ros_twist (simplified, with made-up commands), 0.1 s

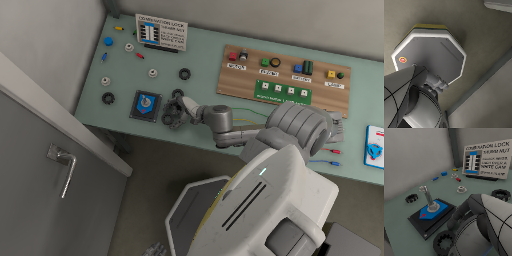R 420 -237 819, 44 57 -69, 76 -65 -4, 38, tips 12 13 134, 16 86 135, 7 47 80, -11 44 71. L 216 181 728, -13 -99 2, 16 -1 99, 104, tips 9 10 133, 25 -112 135, 6 -113 135, -11 -113 131. Base. Camera 162 35 1920, 14 -25 -96, -85 -52 1

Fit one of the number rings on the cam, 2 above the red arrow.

right_twist: {linear: {x: 0.000, y: 0.000, z: 0.000}, angular: {x: 0.00, y: 0.00, z: 0.00}}
right_gripper: {position: 0.033}
right_thumb: {thumb_x: 0.002, thumb_y: 0.010, thumb_z: 0.000}
right_index: {index_x: 0.000, index_y: -0.019, index_z: -0.003}
right_middle: {middle_x: 0.000, middle_y: 0.000, middle_z: 0.000}
right_ring: {ring_x: 0.000, ring_y: 0.000, ring_z: 0.000}
left_twist: {linear: {x: 0.000, y: 0.000, z: 0.000}, angular: {x: 0.00, y: 0.00, z: 0.00}}
left_gripper: {position: 0.104}
left_thumb: {thumb_x: 0.000, thumb_y: 0.000, thumb_z: 0.000}
left_index: {index_x: 0.000, index_y: 0.000, index_z: 0.000}
left_middle: {middle_x: 0.000, middle_y: 0.000, middle_z: 0.000}
left_ring: {ring_x: 0.000, ring_y: 0.000, ring_z: 0.000}
cmd_vel: {linear: {x: 0.000, y: 0.000}, angular: {z: 0.00}}
